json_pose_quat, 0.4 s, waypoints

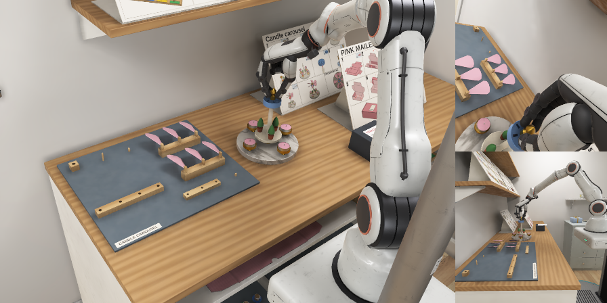R 669 -249 216, 5 0 -100, 90 44 5, 11, tips 22 50 177, 34 81 178, 9 85 178, -14 61 80, -31 59 72. Base. Camera -215 617 898, 63 -49 -60, -59 -80 4
{"arm": {"position": [0.669, -0.249, 0.216], "rotation": [0.021, 0.529, 0.848, 0.015], "gripper": 0.011, "thumb": [0.022, 0.050, 0.177], "index": [0.034, 0.081, 0.178], "middle": [0.009, 0.085, 0.178], "ring": [-0.014, 0.061, 0.080], "little": [-0.031, 0.059, 0.072]}, "base": [0.000, 0.000, 0.000]}

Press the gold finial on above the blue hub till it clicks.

{"arm": {"position": [0.670, -0.249, 0.249], "gripper": 0.029, "thumb": [0.022, 0.041, 0.177], "index": [0.034, 0.092, 0.178], "middle": [0.009, 0.092, 0.178], "ring": [-0.014, 0.057, 0.088], "little": [-0.030, 0.056, 0.082]}, "base": [0.001, 0.000, 0.000]}
